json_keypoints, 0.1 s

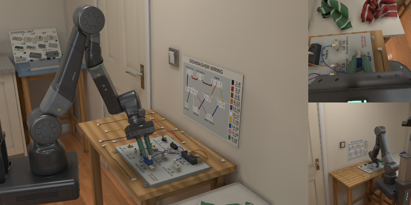R 439 -91 71, 17 -61 -77, -96 -27 0, 17. Base. Camera 215 -1306 723, 19 92 -34, 98 -21 -1
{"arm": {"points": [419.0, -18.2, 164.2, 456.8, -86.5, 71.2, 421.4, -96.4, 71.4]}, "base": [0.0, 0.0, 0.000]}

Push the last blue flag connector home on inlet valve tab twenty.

{"arm": {"points": [419.3, -18.7, 164.3, 464.5, -84.4, 70.9, 414.6, -98.4, 71.0]}, "base": [0.0, -0.1, 0.000]}
